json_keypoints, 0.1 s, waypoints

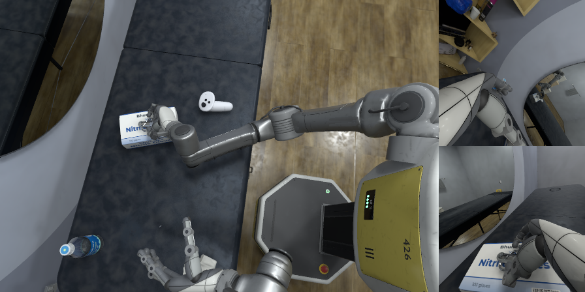R 781 -261 790, 70 12 -71, 17 -98 0, 21, tips 15 25 123, 17 77 124, 7 47 80, -11 44 71. L 577 98 1110, 65 -74 -19, -67 -67 34, 104, tips 9 10 133, 25 -112 135, 7 -113 135, -11 -113 131. Camera 464 40 1724, 5 -26 -96, -99 -15 -1
{"right": {"points": [697.4, -276.1, 874.8, 777.3, -241.4, 789.8, 784.3, -281.3, 789.9], "thumb": [15.4, 25.0, 122.6], "index": [17.0, 76.6, 123.6], "middle": [6.7, 46.8, 80.1], "ring": [-10.9, 43.7, 70.7]}, "left": {"points": [499.1, 186.9, 1132.6, 535.3, 56.9, 1131.2, 617.7, 139.2, 1089.4], "thumb": [8.8, 9.9, 133.1], "index": [24.9, -112.5, 134.8], "middle": [6.5, -112.5, 135.3], "ring": [-11.4, -113.2, 131.3]}}

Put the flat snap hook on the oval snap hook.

{"right": {"points": [696.2, -275.9, 883.2, 776.2, -241.2, 798.2, 783.2, -281.1, 798.2], "thumb": [15.8, 24.7, 122.8], "index": [16.9, 76.7, 123.5], "middle": [7.1, 46.8, 80.3], "ring": [-10.9, 43.7, 70.4]}, "left": {"points": [498.7, 186.5, 1132.7, 535.0, 56.5, 1131.4, 617.4, 138.8, 1089.6]}}
